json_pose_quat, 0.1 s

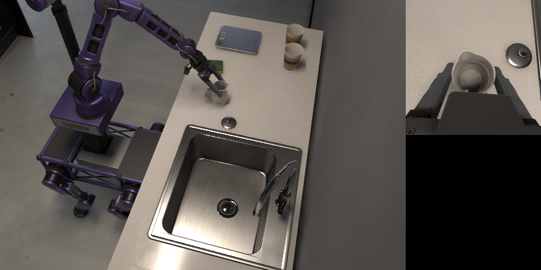R 568 185 254, 61 -2 -79, -2 -100 0, 61. Camera 776 -946 1533, -14 55 -82, 97 26 1
{"arm": {"position": [0.568, 0.185, 0.254], "rotation": [0.005, 0.946, -0.010, 0.325], "gripper": 0.061}}

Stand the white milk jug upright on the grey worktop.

{"arm": {"position": [0.568, 0.185, 0.252], "rotation": [0.006, 0.947, -0.010, 0.321], "gripper": 0.080}}
